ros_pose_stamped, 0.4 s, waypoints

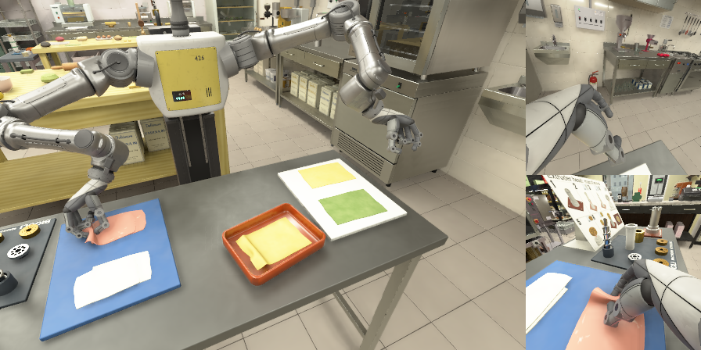R 544 -385 19, 58 10 -81, 10 -99 -5, 0, tips 18 39 123, 19 62 125, 7 47 80, -11 43 71. L 722 496 157, 65 -4 -76, -7 -100 0, 24, tips 15 -23 122, 17 -78 123, 7 -47 80, -11 -43 71. Base. Camera 1183 -170 550, -76 33 -57, 40 91 -1
right_pose: {position: {x: 0.5442, y: -0.3854, z: 0.0187}, orientation: {x: -0.951, y: -0.038, z: -0.305, w: 0.039}}
right_gripper: {position: 0.0000}
right_thumb: {thumb_x: 0.0177, thumb_y: 0.0388, thumb_z: 0.1225}
right_index: {index_x: 0.0188, index_y: 0.0620, index_z: 0.1248}
right_middle: {middle_x: 0.0066, middle_y: 0.0468, middle_z: 0.0804}
right_ring: {ring_x: -0.0111, ring_y: 0.0433, ring_z: 0.0713}
left_pose: {position: {x: 0.7221, y: 0.4963, z: 0.1571}, orientation: {x: 0.938, y: -0.032, z: 0.345, w: 0.011}}
left_gripper: {position: 0.0238}
left_thumb: {thumb_x: 0.0151, thumb_y: -0.0228, thumb_z: 0.1219}
left_index: {index_x: 0.0171, index_y: -0.0782, index_z: 0.1232}
left_middle: {middle_x: 0.0069, middle_y: -0.0474, middle_z: 0.0801}
left_ring: {ring_x: -0.0110, ring_y: -0.0430, ring_z: 0.0712}
base: {forward: 0.0000, left: 0.0000, turn_left: 0.000}

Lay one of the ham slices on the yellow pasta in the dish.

right_pose: {position: {x: 0.5443, y: -0.3813, z: 0.0189}, orientation: {x: -0.951, y: -0.038, z: -0.305, w: 0.040}}
right_thumb: {thumb_x: 0.0189, thumb_y: 0.0451, thumb_z: 0.1225}
right_index: {index_x: 0.0194, index_y: 0.0578, index_z: 0.1239}
right_middle: {middle_x: 0.0065, middle_y: 0.0470, middle_z: 0.0807}
right_ring: {ring_x: -0.0111, ring_y: 0.0434, ring_z: 0.0713}
left_pose: {position: {x: 0.7224, y: 0.4963, z: 0.1571}, orientation: {x: 0.938, y: -0.032, z: 0.345, w: 0.011}}
left_gripper: {position: 0.0236}
left_thumb: {thumb_x: 0.0150, thumb_y: -0.0231, thumb_z: 0.1227}
left_middle: {middle_x: 0.0069, middle_y: -0.0470, middle_z: 0.0798}
left_ring: {ring_x: -0.0110, ring_y: -0.0430, ring_z: 0.0713}
base: {forward: -0.0001, left: -0.0001, turn_left: 0.000}
